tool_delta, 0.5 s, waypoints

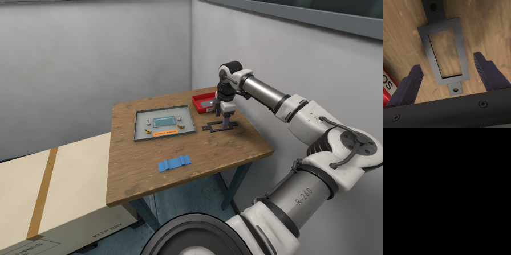R 134 445 492, 0 100 1, 20 1 -98, 76. Base. Head 4 45. Camera 486, 0 71 71, 100 0 0

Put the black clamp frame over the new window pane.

R500499529500500499500 B500500500 E501499
